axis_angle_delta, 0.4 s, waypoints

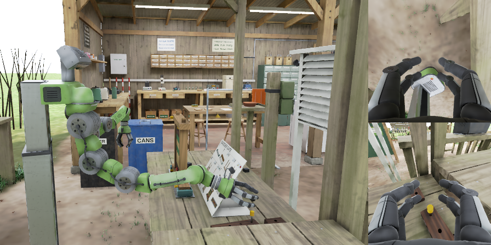R 705 -579 845, 77 -56 -31, -59 -81 0, 39, tips 18 -27 147, 18 27 147, -18 27 147, -18 -27 147. L 414 620 803, -2 -7 -100, 82 -57 2, 34, tips 18 25 147, 18 -25 147, -18 -25 147, -18 25 146. Base. Camera -2 -1519 1364, 38 91 -18, 92 -38 1

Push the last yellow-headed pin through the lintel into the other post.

right position: 0.0 0.0 -5.1; rotation: 0.59 0.35 0.73 0.1; gripper: 3.9; thumb: 0.0 0.0 0.0; index: 0.0 0.0 0.0; middle: 0.0 0.0 0.0; ring: 0.0 0.0 0.0
left position: 0.0 0.0 0.0; gripper: 3.5; thumb: 0.0 0.0 0.0; index: 0.0 0.0 -0.1; middle: 0.0 0.0 0.0; ring: 0.0 0.0 0.0
base: 0.0 0.0 0.0
